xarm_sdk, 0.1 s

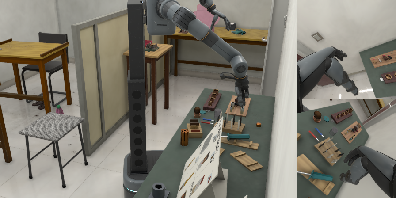R 431 -524 189, 10 -37 -92, 35 88 -32, 38, tips 17 20 123, 26 74 124, 6 74 124, -13 40 67. L 472 192 436, -3 -16 -99, -98 18 0, 96, tips 17 13 122, 29 -106 123, 6 -107 125, -18 -107 121. Base. Camera -104 -2049 885, 3 92 -39, 100 -4 -1
right.set_servo_cartesian([430.6, -524.2, 188.8, -160.9, 12.4, 162.7])
right.set_gripper_position(333)
right.move_thumb(16.9, 19.8, 123.2)
right.move_index(26.0, 73.8, 124.5)
right.move_middle(5.6, 74.0, 124.1)
right.move_ring(-13.1, 40.1, 66.8)
left.set_servo_cartesian([471.9, 192.3, 436.2, -179.9, -9.2, -100.2])
left.set_gripper_position(850)
left.move_thumb(16.9, 12.6, 122.0)
left.move_index(29.1, -106.0, 123.5)
left.move_middle(5.6, -106.9, 124.6)
left.move_ring(-18.0, -107.0, 121.0)
base.move(0.0, 0.0, 0.0)

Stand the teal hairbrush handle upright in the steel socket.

right.set_servo_cartesian([418.3, -550.5, 167.0, -159.0, 14.6, 171.9])
right.set_gripper_position(334)
right.move_thumb(16.6, 19.5, 123.3)
right.move_index(26.2, 73.3, 124.3)
right.move_middle(5.6, 74.2, 124.2)
right.move_ring(-13.0, 40.1, 66.0)
left.set_servo_cartesian([471.9, 192.1, 436.2, -179.9, -9.2, -100.1])
